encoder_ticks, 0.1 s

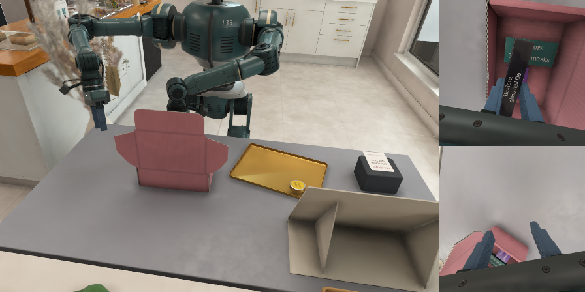R joints 96 62 -102 97 -90 63 -99, 529 -300 183, 29 17 -94, -66 -67 -33, 60. L joints 90 2 -106 71 -84 76 -26, 485 -41 116, -1 0 -100, 100 -8 -1, 25. Torso joints 409. Base. Camera 1355 222 720, -82 -12 -56, -16 99 3
3136,2749,889,3157,1024,2766,927,60,3072,2071,847,2854,1088,2909,1750,25,409,0,0,2048

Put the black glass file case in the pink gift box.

3136,2749,889,3157,1024,2766,927,60,3063,2022,851,2788,1093,2912,1810,23,409,0,0,2048
